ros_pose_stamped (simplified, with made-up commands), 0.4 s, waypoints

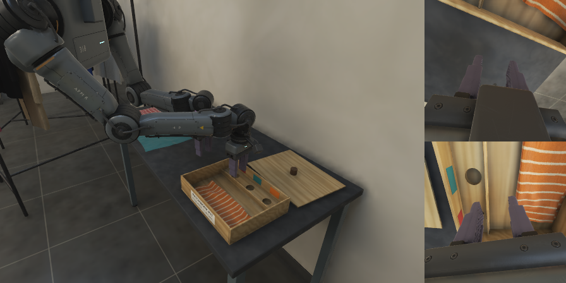R 581 -99 864, 0 1 -100, -67 -74 0, 40. L 446 24 865, 0 0 -100, -67 -74 0, 40. Base. Camera 532 -870 1402, -5 87 -48, 100 6 1
right_pose: {position: {x: 0.5805, y: -0.0994, z: 0.8636}, orientation: {x: -0.933, y: 0.360, z: 0.003, w: 0.003}}
right_gripper: {position: 0.0405}
left_pose: {position: {x: 0.4462, y: 0.0242, z: 0.8647}, orientation: {x: 0.932, y: -0.361, z: 0.000, w: 0.002}}
left_gripper: {position: 0.0398}
base: {forward: 0.0000, left: 0.0000, turn_left: 0.000}

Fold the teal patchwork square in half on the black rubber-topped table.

right_pose: {position: {x: 0.5800, y: -0.0994, z: 0.8634}, orientation: {x: -0.933, y: 0.360, z: 0.003, w: 0.003}}
left_pose: {position: {x: 0.4457, y: 0.0241, z: 0.8645}, orientation: {x: 0.932, y: -0.362, z: 0.000, w: 0.001}}
base: {forward: -0.0442, left: 0.0427, turn_left: 0.229}
